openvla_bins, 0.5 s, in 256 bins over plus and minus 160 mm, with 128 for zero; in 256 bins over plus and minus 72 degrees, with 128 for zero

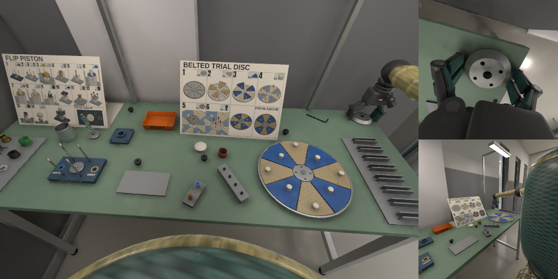R 724 -106 912, 0 69 72, 99 8 -7, 99. Base. Head 17 47. Camera 602, 0 -69 -73

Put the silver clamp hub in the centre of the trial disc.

128 123 123 128 128 128 171 128 128 128 128 128
